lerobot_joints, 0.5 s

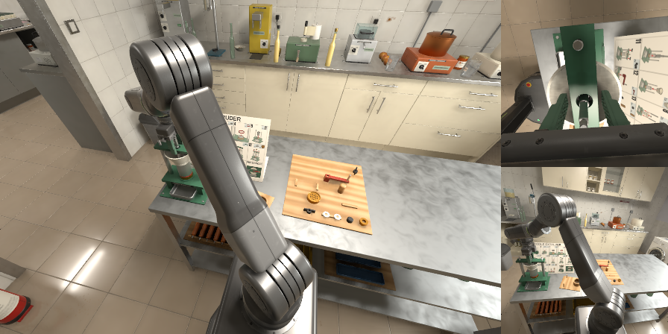R joints -55 45 64 0 71 -36, 457 450 244, 0 0 -100, 100 1 0, 48. Torso joints 538. Base. Head 13 45. Camera -90 21 762, 69 16 -71, 23 -97 0
{"j1.pos": -54.7, "j2.pos": 45.5, "j3.pos": 63.9, "j4.pos": 0.2, "j5.pos": 70.6, "j6.pos": -35.8, "grip.pos": 44, "t1.pos": 537.6, "forward.pos": 0.0, "left.pos": 0.0, "turn_left.pos": 0.0, "pan.pos": 13.3, "tilt.pos": 44.9}

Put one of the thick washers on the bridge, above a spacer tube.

{"j1.pos": -54.6, "j2.pos": 42.8, "j3.pos": 60.2, "j4.pos": 0.2, "j5.pos": 77.0, "j6.pos": -35.8, "grip.pos": 44, "t1.pos": 537.6, "forward.pos": -0.2, "left.pos": -0.3, "turn_left.pos": 0.0, "pan.pos": 13.2, "tilt.pos": 45.0}
